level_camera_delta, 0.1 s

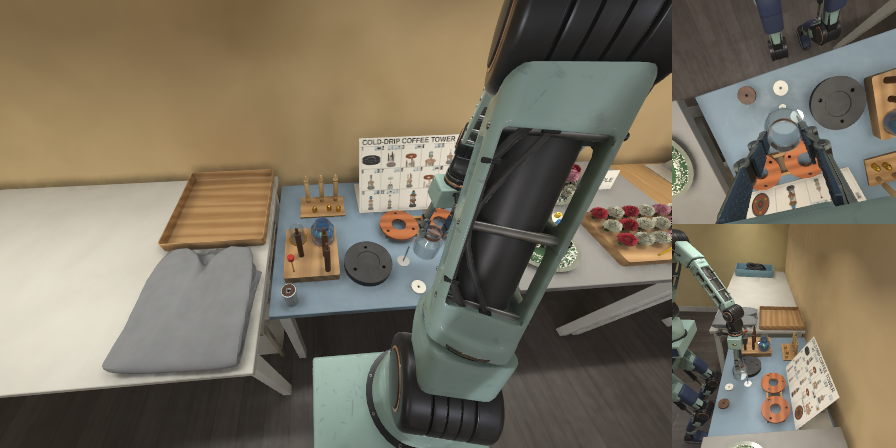R 282 541 433, 1 100 0, -100 1 -3, 51. Base. Camera 762, 0 76 64, 100 0 0

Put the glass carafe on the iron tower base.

R446491505500500501495 B500500500
